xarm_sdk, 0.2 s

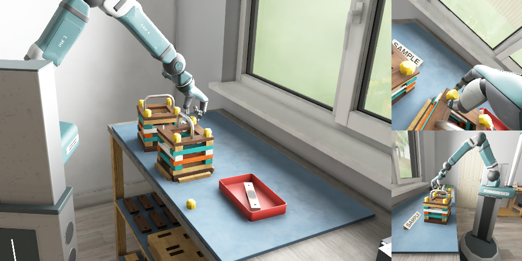R 371 -451 177, 0 13 -99, 45 -88 -11, 12, tips 12 27 124, 16 63 125, 6 44 72. Base. Camera -1035 -507 714, 92 3 -38, 4 -100 3
arm.set_servo_cartesian([371.3, -450.8, 177.5, -173.5, -3.6, 26.6])
arm.set_gripper_position(104)
arm.move_thumb(12.3, 26.9, 124.5)
arm.move_index(15.6, 63.3, 125.2)
arm.move_middle(6.5, 44.0, 71.8)
base.move(0.0, 0.0, 0.0)

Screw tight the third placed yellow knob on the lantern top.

arm.set_servo_cartesian([369.9, -451.1, 177.1, -173.2, -16.6, 5.0])
arm.set_gripper_position(99)
arm.move_thumb(14.3, 24.9, 125.5)
arm.move_index(14.6, 66.2, 126.2)
arm.move_middle(6.5, 44.0, 73.8)
